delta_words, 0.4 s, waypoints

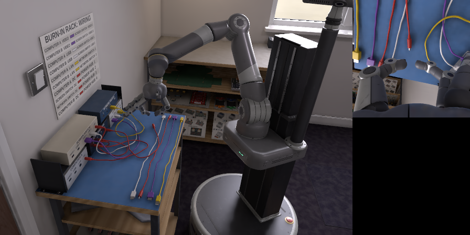R -97 709 1171, -11 99 -2, -98 -11 -18, 19, tips 0 -22 158, 30 126 155, 0 19 160, -30 124 157. Base. Camera 756, 1 52 85, 100 -3 0

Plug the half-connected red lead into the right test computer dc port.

R right 2 down 5 near 7 ccw 1 open 1t500500500i500498502m500501500r500500499 B500500500
